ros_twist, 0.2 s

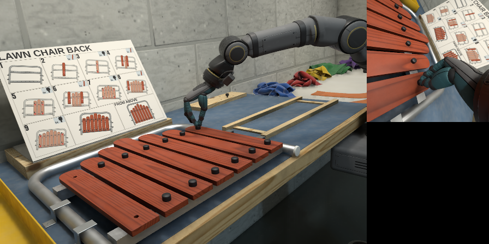R 409 511 61, 2 1 -100, 81 58 2, 0, tips 14 33 105, 20 41 105, 6 43 105. Base. Camera -163 1063 289, 72 -64 -27, -68 -73 -10

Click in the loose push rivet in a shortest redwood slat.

twist: {linear: {x: 0.002, y: 0.003, z: 0.030}, angular: {x: 0.00, y: 0.00, z: 0.00}}
gripper: {position: 0.000}
thumb: {thumb_x: 0.000, thumb_y: 0.000, thumb_z: 0.000}
index: {index_x: 0.000, index_y: 0.000, index_z: 0.000}
middle: {middle_x: 0.000, middle_y: 0.000, middle_z: 0.000}
cmd_vel: {linear: {x: 0.000, y: 0.000}, angular: {z: 0.00}}
